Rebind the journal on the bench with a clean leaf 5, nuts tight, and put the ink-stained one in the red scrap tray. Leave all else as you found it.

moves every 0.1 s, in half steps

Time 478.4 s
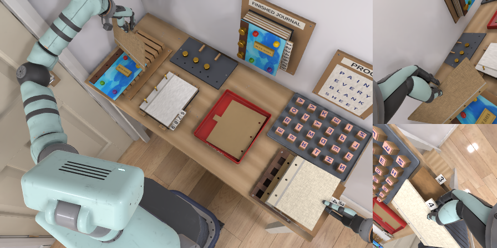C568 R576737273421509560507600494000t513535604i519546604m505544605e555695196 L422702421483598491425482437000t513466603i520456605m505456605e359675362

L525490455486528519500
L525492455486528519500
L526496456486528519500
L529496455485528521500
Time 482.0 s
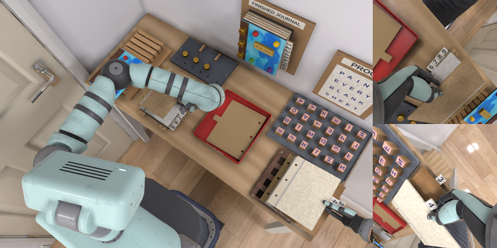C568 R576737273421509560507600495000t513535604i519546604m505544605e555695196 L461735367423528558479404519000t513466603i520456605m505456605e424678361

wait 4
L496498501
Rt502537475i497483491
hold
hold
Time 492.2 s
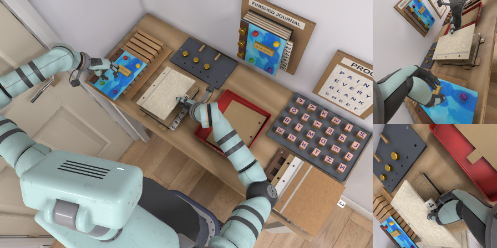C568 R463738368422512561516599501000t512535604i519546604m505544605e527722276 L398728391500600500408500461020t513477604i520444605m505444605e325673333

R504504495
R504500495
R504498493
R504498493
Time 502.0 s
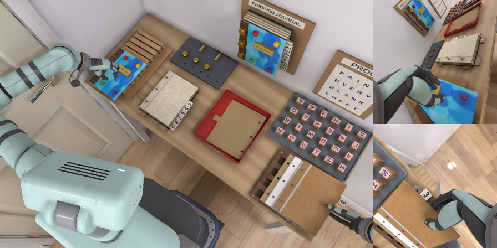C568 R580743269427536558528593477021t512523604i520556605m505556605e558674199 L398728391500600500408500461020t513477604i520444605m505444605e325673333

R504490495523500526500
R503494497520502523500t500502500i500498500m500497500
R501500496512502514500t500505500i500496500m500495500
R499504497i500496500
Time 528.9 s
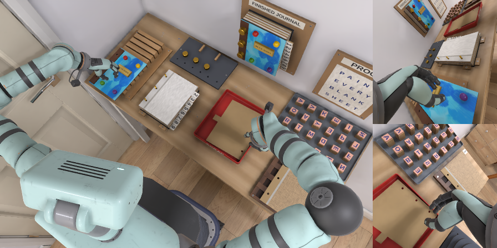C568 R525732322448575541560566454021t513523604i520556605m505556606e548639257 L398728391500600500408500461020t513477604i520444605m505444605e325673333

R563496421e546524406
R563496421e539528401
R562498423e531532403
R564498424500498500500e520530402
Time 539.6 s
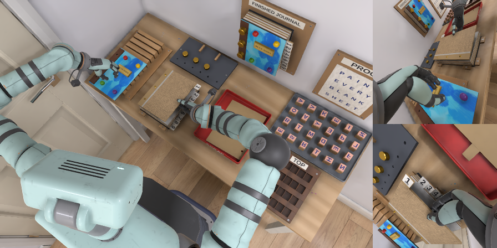C568 R463741367423512563511599495000t513534604i520544605m506544605e526666294 L398728391500600500408500461020t513477604i520444605m505444605e325672333

R499502497
hold
R501496498
hold
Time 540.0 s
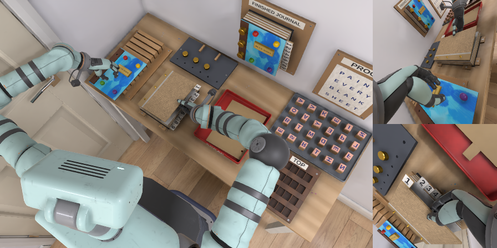C568 R463742367423512563511599495000t513534604i520544605m505544605e526666294 L398728391500600500408500461020t513477604i520444605m505444605e325672333

R501496498500498500500
R499492497497498497500
R499488497494500494500t504531482i495484492m498483489
R499484497489498488500t501512496i498494498m499494497
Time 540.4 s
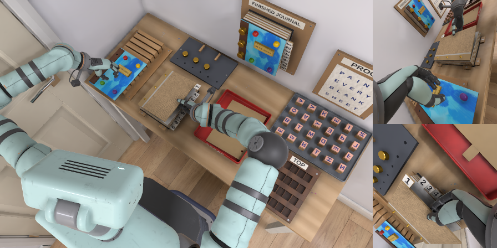C568 R462741367423515562513599493000t513534604i521544605m505544605e524664294 L398728391500600500408500461020t513477604i520444605m505444605e325672333

R504482501482496484500t500499500i500501500m500501500
R515484517482498484500t500499500i499501500m500501500e456468513
R525488533485498483500t500499499i500502499m500501499e455484515
R534490540487500481500t501499499i500502499m500502499
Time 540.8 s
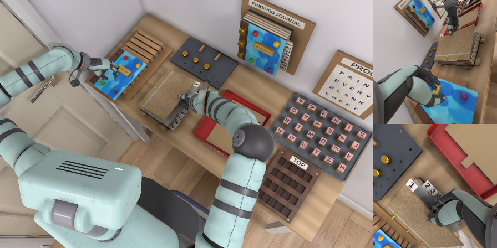C568 R465739371424532557526595481002t513531604i520546605m505546606e515657297 L398728391500600500408500461020t513477604i520444605m505444605e325672333

R535494542487500481500t501495500i500506500m500506500
R533494542490500486500t500491500i500510500m500511500
R532496537491500489500t500493500i500508500m500509500
R532498533492500487500m500504500e476540516
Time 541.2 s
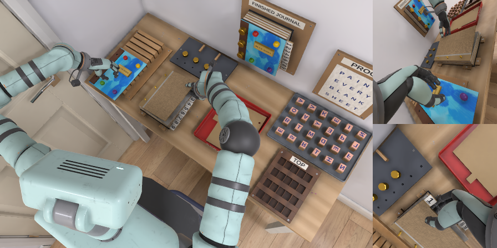C568 R473739381429546553536589473018t513524604i521555605m505555605e509660300 L398728391500600500408500461020t513477604i520444605m505444605e325672333

R530502526490502484500t500499500e474544515
R529508509486502479500i499500500e471536514
R525514495482500476500e467532511
R516520490481500473500e458540514
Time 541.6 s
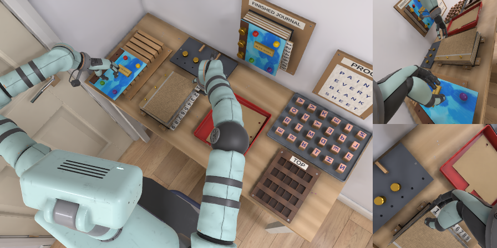C568 R479742384437561547549579463020t513523604i520556605m505556605e503668303 L398728391500600500408499461020t513477604i520444605m505444605e325672333

R509524490481502473500e448550513
R514514483484502478500e468532507
R522498477490500486500e500504500
R518494483496500492500
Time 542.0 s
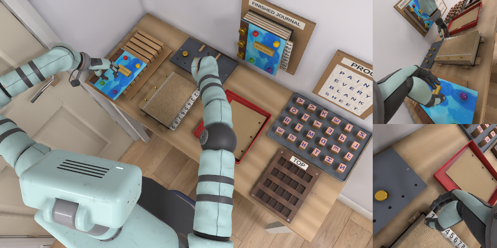C568 R483746381448576539561565454020t513523604i520556605m505556605e498672304 L398728391500600500408500461020t513477604i520444605m505444605e325672333

hold
hold
hold
hold
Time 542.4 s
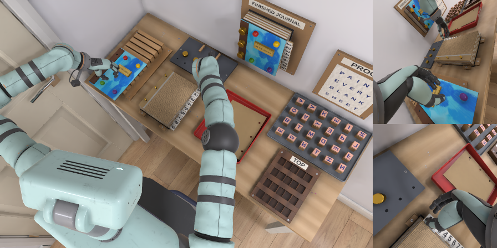C568 R484746381449577539561564454020t513523604i520556605m505556605e498672304 L398728391500600500408500461020t513477604i520444605m505444605e325672333

hold
R500496494
R500496492
hold
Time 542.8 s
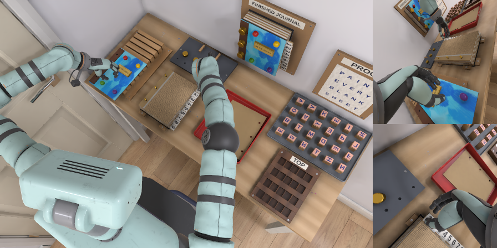C568 R484746380449577539561564454020t513523604i520556605m505556605e499671304 L398728391500600500408500461020t513477604i520444605m505444605e325672333

hold
R499496496
hold
R507476485 L503496511500492500500t500507500i500494500m500493500
R519442466e548438486 L506498542500478500500t500511500i500489500m500489500
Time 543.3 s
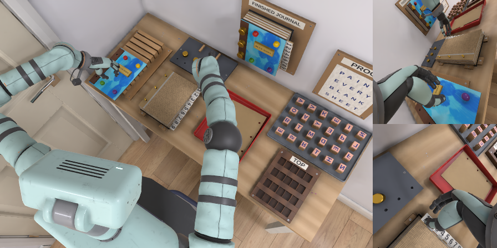C568 R485742378449577539561564454020t513523604i520556605m505556605e500668303 L398728394500600499410499456026t513480604i520441605m505441605e326671334

R533428448499502502500e566416470 L507498559500470500500
R544438432501508503500 L507498557502468501500
R548452421501512503500 L506502548502468501500
R548464414501512503500 L504506539502466501500
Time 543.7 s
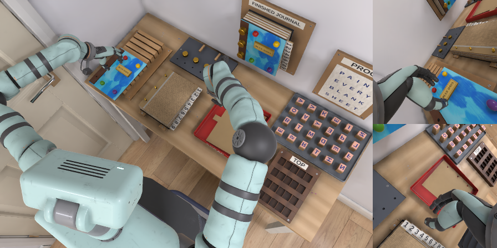C568 R494730364451575544557566451020t513523604i520556605m505556605e516648294 L399729407500600499423499436042t513488604i520433605m505433605e330672340

R549472411501512504500 L505510531503466499500
R550476409501512504500 L504514520503468499500
R550476409501512503500 L503522509502474501500
R546476407499512502500 L501534503502484501500
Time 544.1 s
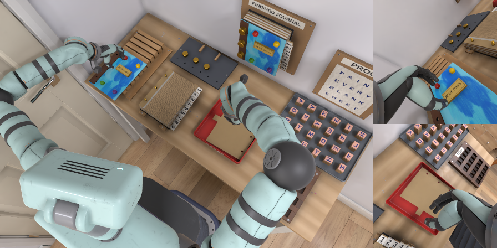C568 R505725345453573550551569448020t513523604i520556605m505556605e529636279 L400734411500600499439500421042t513488604i520433605m505433605e332677343

R540476406499512502500e533456429 L501532498500492500500
R534476404499514502500e535466423 L499514496
R531478403499514502500e550486413 L499500496
R529480400501512503500e560504403
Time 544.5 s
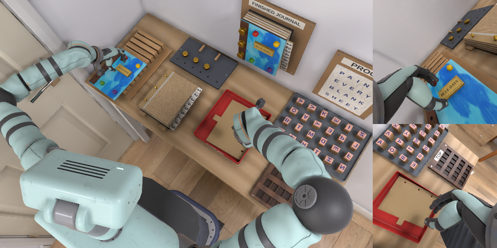C568 R513720325458571556544570444020t513523604i520556605m505556605e538629261 L400738411500600499440499420042t513488604i520433605m505433605e333680343

R525480401501512503500e560516397
R519482399499514502500e555528392
R514486423500510500500e539530416
R506494462e518518462
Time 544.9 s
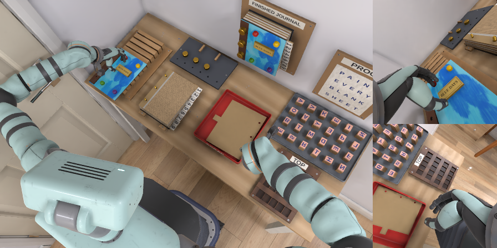C568 R516717308461570560539571442020t513523604i520556605m505556605e550633238 L400738411500600499440499420042t513488604i520433605m505433605e333680343

R501498490498502499500e504504495
Re499498504
hold
hold
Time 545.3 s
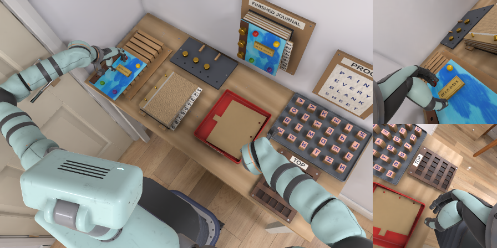C568 R516717307462571560539571441020t513523604i520556605m505556605e550633237 L400738411500600499440499420042t513488604i520433605m505433605e333680343

hold
hold
R503498497
L501496498
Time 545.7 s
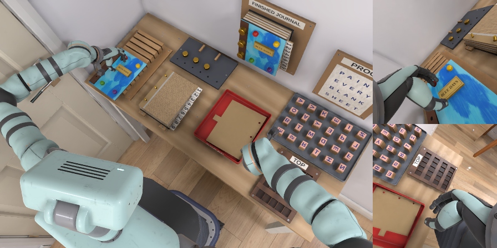C568 R517717307462571560539571441020t513523604i520556605m505556605e550633237 L400738411500600499440499420042t513488604i520433605m505433605e333680343

hold
hold
hold
L499514496502502501500
L499530496502504501500
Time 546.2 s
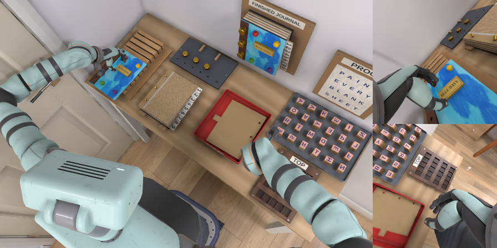C568 R517717307462571560539571441020t513523604i520556605m505556605e550633237 L400739411500600500440500420042t513488604i520433605m505433605e333681343

L501528496
L501518498
L499506497502500501500
hold
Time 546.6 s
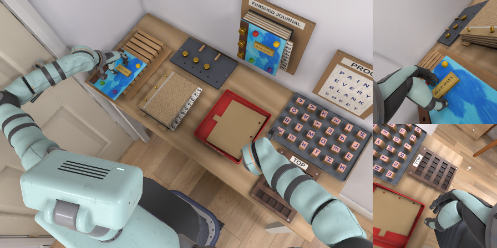C568 R517717307462571560539571441020t513523604i520556605m505556605e550633237 L400744411500600500439500421042t513488604i520433605m505433605e333684343

Li500500501m500500501
Lt500497501i500502501m500502501
L501498498t500495500i500505500m500504500
Lt500495500i500505500m500505500
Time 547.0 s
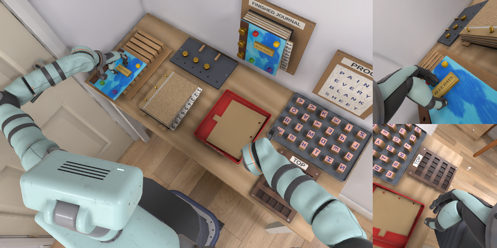C568 R517717307462571560539571441020t513523604i520556605m505556605e550633237 L400744411500600501439500421038t513486605i520436605m505435605e333684343

Lt500495500i500506500m500505500
Li500505500m500505500
Lt500496500i500506500m500505500
Lt500495500i500506500m500505500
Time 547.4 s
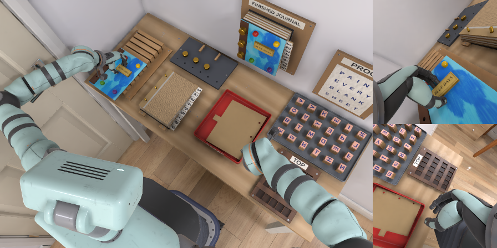C568 R517717307462571560539571441020t513523604i520556605m505556605e550633237 L400744411500600500439500421029t513483605i520441606m505441605e333684344

Li500503500m500503500
Lt500495500i499500500m500499500
Lt500497500m500499500
Lt500495499i499504499m500503499
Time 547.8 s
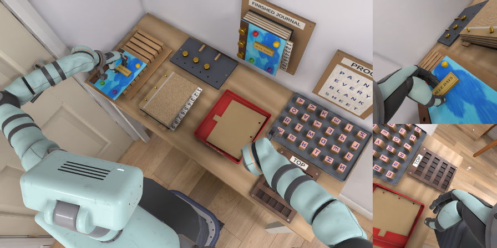C568 R517717307462571560539571441020t513523604i520556605m505556605e550633237 L400744411500600501439500421026t513480605i520441606m505441606e333684344

Lt501492498i500507498m500507498
Li500508498
L499500497
Lt501492498i499506499
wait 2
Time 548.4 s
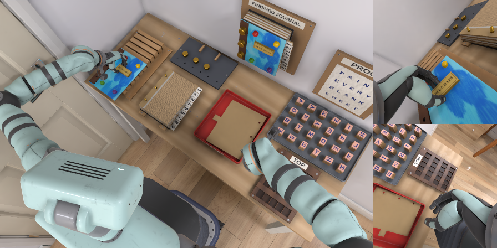C568 R517717307462571560539571441020t513523604i520556605m505556605e550633237 L400744411500600501439500421024t513479604i520443605m506443605e333684344

Lt501486497i499508498m499507498
Lt502479494i498512497m499511496
L499494497
L499488497t502479493i498513497
L501482498t502478493
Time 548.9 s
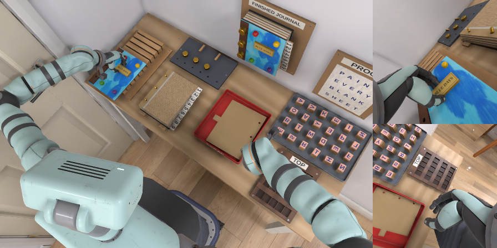C568 R517717307462571559539571441020t513523604i520556605m505556605e550633237 L400743411500600500439500421022t513479604i520444606m505444605e333683343

L501476496i499512496
L499468496
L501464496
L501474498
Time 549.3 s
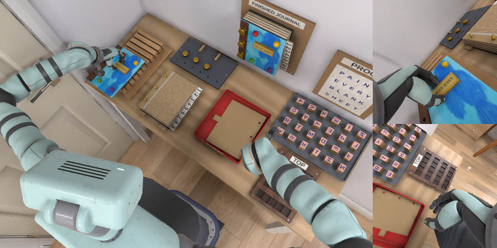C568 R517717307462571560539571441020t513523604i520556605m505556605e550633237 L400737411500600501439500421022t513479605i520444605m505444605e332679343

hold
hold
hold
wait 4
L534490473499498502500
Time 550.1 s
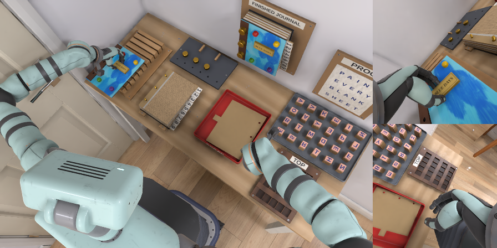C568 R517717307462571560539571441020t513523604i520556605m505556605e550633237 L400737411500600501439500421022t513479605i520444605m505444605e332679343

L569484446
L581482437497498501500
L581486437497498501500
L581492437
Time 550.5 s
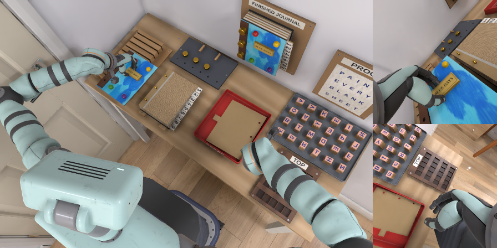C568 R517717307462571560539571441020t513523604i520556605m505556605e550633237 L416735399498600499440498420022t512479605i520445605m505444605e337683347

L579494437
L578496439
L581496442
L585500451499500497500
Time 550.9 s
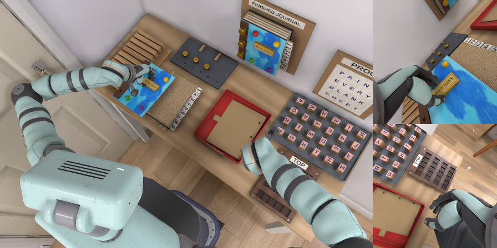C568 R517717307462571560539571441020t513523604i520556605m505556605e550633237 L434735386498600499440498420022t512479605i520445605m505444605e347692355

L587504462497500497500
L579508481497500497500
L562508496
L534504500499500497500
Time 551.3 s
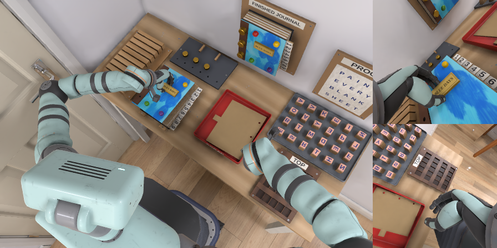C568 R517717307462571560539571441020t513523604i520556605m505556605e550633237 L452737382500600498441498420022t512479605i520445605m505444605e363700361

hold
hold
hold
hold
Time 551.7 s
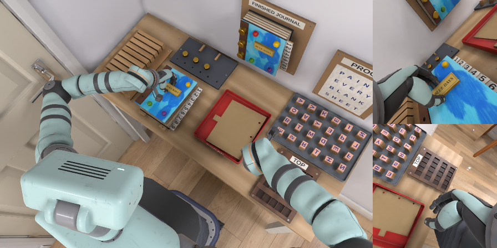C568 R517717307462571560539571441020t513523604i520556605m505556605e550633237 L453737382501600497441498420022t512479605i520445605m505444605e364701361

hold
L500498500
hold
L498496499
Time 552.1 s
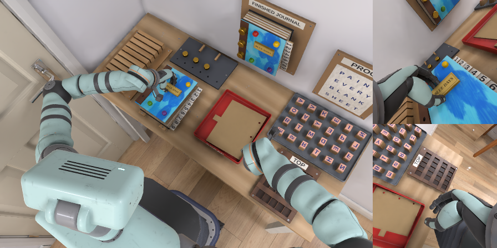C568 R517717307462571560539571441020t513523604i520556605m505556605e550633237 L453737382501600497441498420022t512479605i520445605m505444605e364701361

hold
hold
hold
L499500496502498501500
L499504496
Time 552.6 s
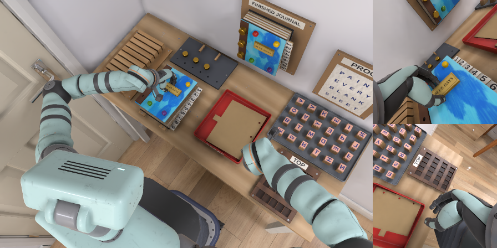C568 R517717307462571560539571441020t513523604i520556605m505556605e550633237 L453738382501600498441499419022t512479605i520445605m505444605e364701361

L501506496
L501506496
L501502496
L501498496
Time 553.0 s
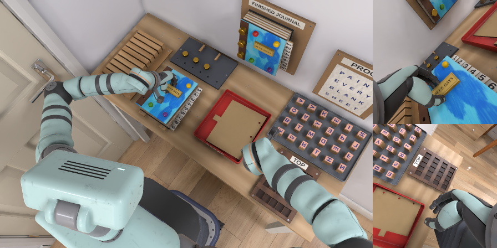C568 R517717307462571560539571441020t513523604i520556605m505556605e550633237 L453739382501600498441499419022t512479605i520445605m505444605e364703360

hold
L499498497
L498502499
L498504499
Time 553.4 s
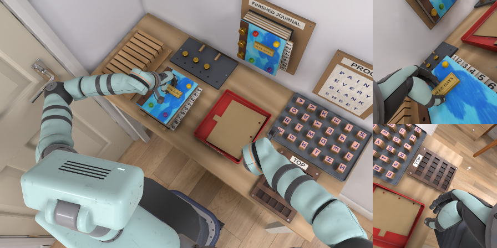C568 R517717307462571560539571441020t513523604i520556605m505556605e550633237 L453740382501600498441499419022t512479605i520445605m505444605e364703360

L499506497
L499504497
L499500497
hold
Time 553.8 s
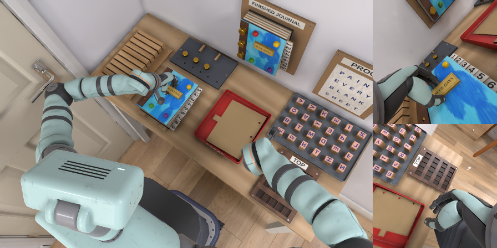C568 R517717307462571560539571441020t513523604i520556605m505556605e550633237 L453742382501600498441499419022t512479605i520444605m505444605e364704360

hold
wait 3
Lt504477493i498511497
hold
hold
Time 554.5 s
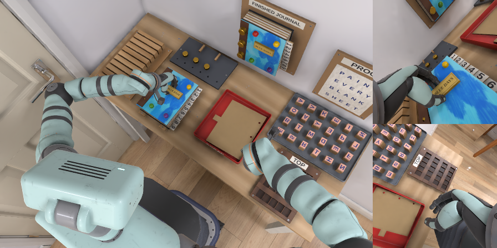C568 R517717307462571560539571441020t513523604i520556605m505556605e550633237 L453742381501600498441499419022t513479605i520444606m505444605e364704360

L499500497
L499504497
L499506497
L499504497499498502500
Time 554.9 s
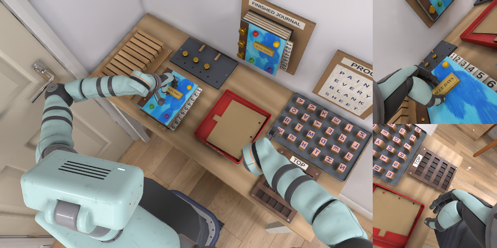C568 R517717307462571560539571441020t513523604i520556605m505556605e550633237 L453743381501600498441499419022t513479605i520444606m505444605e364704360

L499502497501498503500
L499502497501500503500t502483495i499509498m500508498
Lt501494499i500503499m500503499
L499502497499500502500t500501500i500499500m500499500
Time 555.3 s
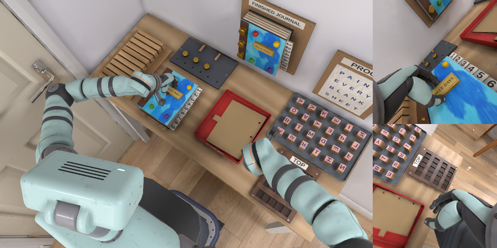C568 R517717307462571560539571441020t513523604i520556605m505556605e550633237 L453743381499600499441499419023t513480605i520444605m505444605e365704360

Lt500501500i500498500
Lt500501500i500498500m500498500
Lt500502500i500497500m500497500
Lt500505500i500493500m500494500
Lt500509499i500488500m500489500
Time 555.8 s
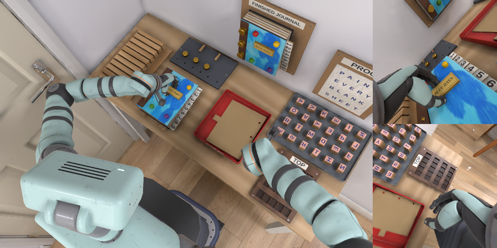C568 R517717307462571560539571441020t513523604i520556605m505556605e550633237 L453743381499600499441499419030t513483605i520440605m505439604e365704360

L499500497t500510499i500488500m500488500
Lt500506500i500489500m500489501
Lt500501500i500493500
Lt500498501
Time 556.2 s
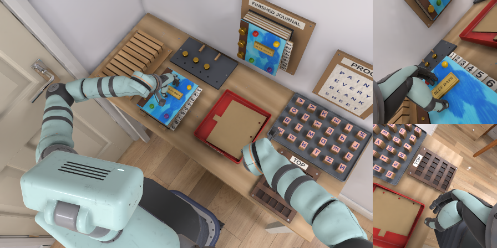C568 R517717307462571560539571441020t513523604i520556605m505556605e550633237 L453743381499600499441499419048t512490604i520428605m505431604e365704360

Li500502500
L498490499t500498500i500505500
L498478499
L498470499501502498500m500503500
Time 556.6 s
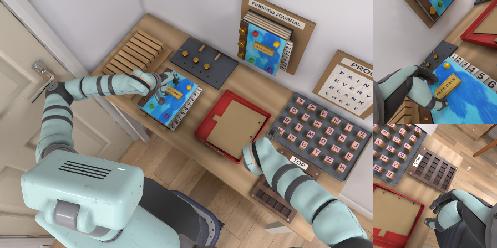C568 R517717307462571559539571441020t513523604i520556605m505556605e550633237 L453740382499600499441499419045t513488605i520432605m505427605e365703360

L497472497503504499500m500505500
L497482497i500501500m500505500
Lm500503500
L499496497
hold
